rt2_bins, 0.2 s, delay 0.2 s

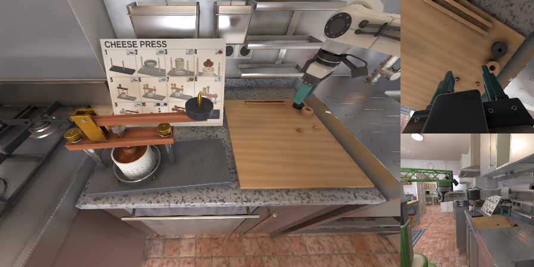R 867 -295 112, 5 2 -100, 40 -91 0, 56. Base. Head -14 48. Camera 519 176 411, 65 -16 -74, -24 -97 0

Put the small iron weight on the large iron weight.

0 142 107 116 128 128 113 103 128 128 128 128 128
